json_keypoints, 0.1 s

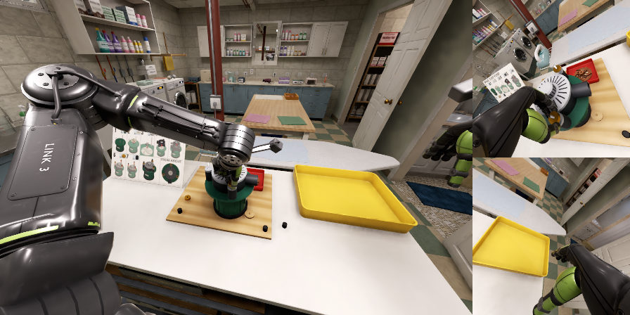R 578 -239 1209, -1 0 -100, 100 -4 -1, 96, tips 15 -12 123, 21 106 124, 4 106 125, -13 107 122, -28 104 102. L 434 233 1078, -1 1 -100, -73 -69 0, 16, tips 16 -30 124, 24 -63 125, 5 -60 124, -9 -40 60, -21 -40 54. Base. Camera 102 42 1424, 74 39 -55, 47 -88 0
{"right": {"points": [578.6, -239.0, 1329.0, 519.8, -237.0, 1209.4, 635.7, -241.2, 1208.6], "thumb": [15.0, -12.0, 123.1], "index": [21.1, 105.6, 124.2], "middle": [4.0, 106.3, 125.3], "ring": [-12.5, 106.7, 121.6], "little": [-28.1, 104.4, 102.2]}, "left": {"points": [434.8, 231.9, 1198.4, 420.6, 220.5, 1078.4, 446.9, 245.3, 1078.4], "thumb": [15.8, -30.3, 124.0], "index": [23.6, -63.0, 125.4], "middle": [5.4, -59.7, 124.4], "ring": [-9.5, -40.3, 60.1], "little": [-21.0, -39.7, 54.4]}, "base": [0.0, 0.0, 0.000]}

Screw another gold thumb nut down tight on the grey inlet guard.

{"right": {"points": [578.3, -238.2, 1329.0, 519.6, -236.3, 1209.4, 635.5, -240.5, 1208.7]}, "left": {"points": [433.9, 231.1, 1195.3, 422.5, 228.2, 1075.4, 442.6, 234.0, 1075.2], "thumb": [16.1, -50.0, 117.2], "index": [21.6, -50.3, 121.4], "middle": [5.5, -54.5, 122.4], "ring": [-9.5, -41.3, 57.1], "little": [-21.0, -40.6, 52.4]}, "base": [0.0, -0.2, -0.001]}
